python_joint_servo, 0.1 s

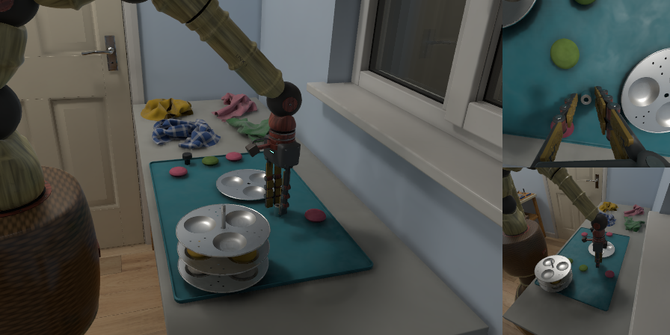R joints 12 20 50 66 0 44 -13, 640 -134 42, 0 0 -100, 0 100 0, 35. Torso joints 185. Base. Camera 94 -964 617, 44 79 -43, 88 -48 3
arm.servo_j([0.217, 0.341, 0.867, 1.153, 0.000, 0.775, -0.220])
arm.gripper.move(0.035)
torso.move(0.185)
base.move(0.000, 0.000, 0.000)

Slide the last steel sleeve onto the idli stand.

arm.servo_j([0.217, 0.340, 0.868, 1.154, 0.000, 0.773, -0.220])
arm.gripper.move(0.015)
